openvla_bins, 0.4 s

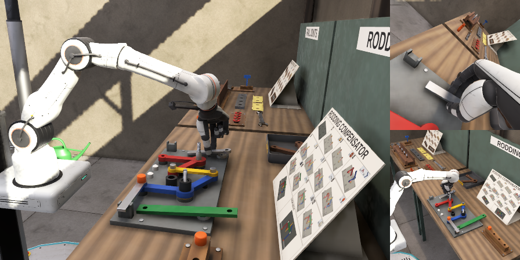R 55 74 1218, 9 95 29, 18 -30 94, 18, tips 21 46 176, 34 85 178, 9 86 177, -14 57 87, -30 57 77. Base. Camera 1341, 2 -95 -31

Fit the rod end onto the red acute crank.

115 98 118 133 159 140 6 128 128 128 128 128 128 128 128 128 128 129 124 127 129 125 128 128 128
